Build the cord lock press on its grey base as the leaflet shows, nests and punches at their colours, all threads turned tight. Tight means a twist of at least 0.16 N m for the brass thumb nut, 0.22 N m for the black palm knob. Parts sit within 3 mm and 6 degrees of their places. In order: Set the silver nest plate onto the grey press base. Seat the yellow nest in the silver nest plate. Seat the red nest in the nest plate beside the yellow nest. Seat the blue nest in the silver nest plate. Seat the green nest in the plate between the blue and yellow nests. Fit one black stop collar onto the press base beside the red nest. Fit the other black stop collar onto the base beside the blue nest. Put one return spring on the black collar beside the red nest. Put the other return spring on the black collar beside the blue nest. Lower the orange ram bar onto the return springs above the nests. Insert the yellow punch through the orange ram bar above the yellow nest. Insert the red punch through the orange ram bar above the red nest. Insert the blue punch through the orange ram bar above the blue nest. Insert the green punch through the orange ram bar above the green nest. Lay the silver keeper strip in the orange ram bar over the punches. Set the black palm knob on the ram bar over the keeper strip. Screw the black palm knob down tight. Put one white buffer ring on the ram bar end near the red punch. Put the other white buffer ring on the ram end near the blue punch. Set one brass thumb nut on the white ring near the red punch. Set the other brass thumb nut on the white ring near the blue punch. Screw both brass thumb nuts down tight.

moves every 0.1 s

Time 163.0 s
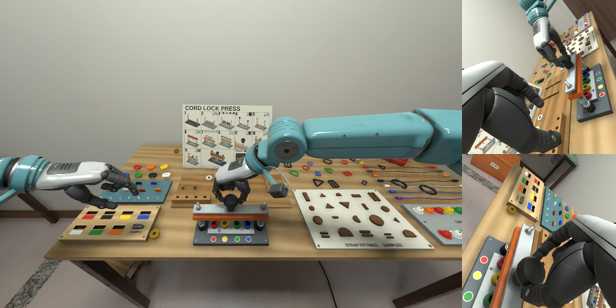C536 R499586316500600500407500536022t511521624i519570626m506545562e591526290 L436574308534593515416537461025t515481625i516426626m506456574e364543231 E500535

R499501500499541500500e493500503
R500501500499546500500t508529492e487513509
R500501501500551500500
R500500501500555500500t510529491
R500500500500557500500
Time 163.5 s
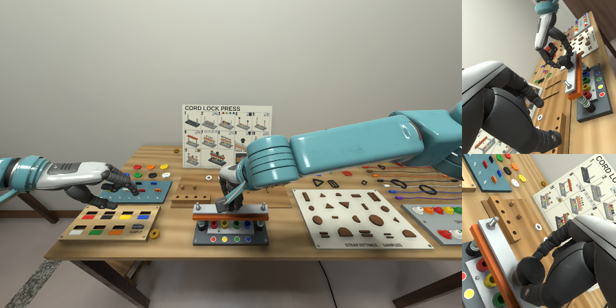C536 R499586316499600500465500594022t512521624i519570626m506545562e582526294 L436575308534593515416537461025t515481625i516426626m506456574e364543231 E500535

R500501500500557499500e446490509
R499501500500557499500e445488505
R499501499500557499500t509529491e446494502
R499501499500557499500e450497499
R500501499499557499500
